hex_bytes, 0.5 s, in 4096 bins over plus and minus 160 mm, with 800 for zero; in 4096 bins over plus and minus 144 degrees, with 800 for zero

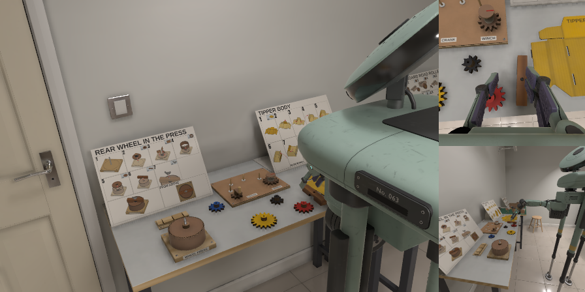R 292 664 1183, -20 85 49, 93 0 37, 52. Base. Camera 743, -3 38 92, 100 8 0

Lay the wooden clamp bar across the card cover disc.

7B98FF8967F4805812903800800800
